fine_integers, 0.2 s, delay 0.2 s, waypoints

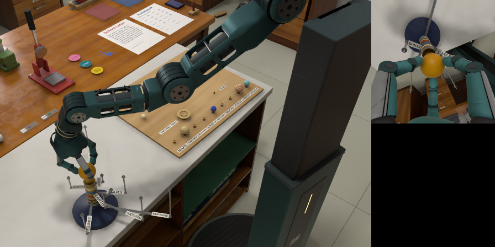R 276 510 216, -15 -20 -97, -58 -78 24, 43, tips 0 -31 152, 25 15 152, -25 15 152. Base. Camera -528 790 1167, 56 -46 -69, -62 -78 2
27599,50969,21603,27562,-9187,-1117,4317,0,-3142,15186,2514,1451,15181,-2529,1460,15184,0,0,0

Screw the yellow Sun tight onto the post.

27581,50979,21604,26244,-12679,-1550,2898,0,-1684,14668,769,441,14394,-781,448,14397,-14,0,6
